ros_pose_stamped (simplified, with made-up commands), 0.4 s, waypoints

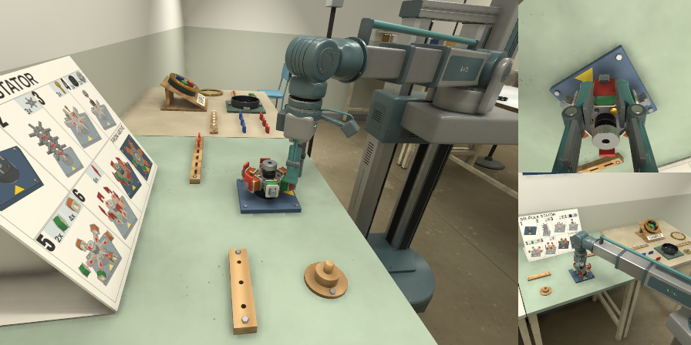R 373 -631 928, -1 0 -100, 87 -50 -1, 23. Camera 885 -799 1204, -87 16 -47, 14 99 7
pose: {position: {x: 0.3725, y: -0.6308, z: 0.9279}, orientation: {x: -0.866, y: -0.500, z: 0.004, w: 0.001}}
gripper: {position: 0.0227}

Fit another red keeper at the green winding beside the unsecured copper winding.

pose: {position: {x: 0.3725, y: -0.6309, z: 0.9266}, orientation: {x: -0.868, y: -0.496, z: 0.000, w: 0.001}}
gripper: {position: 0.0377}
